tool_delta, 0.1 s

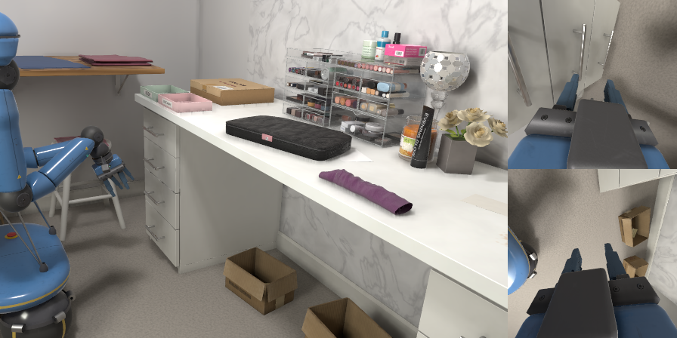R -458 635 1545, 32 93 20, 79 -38 48, 45. L -518 722 1846, 50 81 30, -70 58 -41, 50. Base. Camera 1126, 2 32 95, 100 -6 0

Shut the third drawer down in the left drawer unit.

L498509471494500500500 B500500500
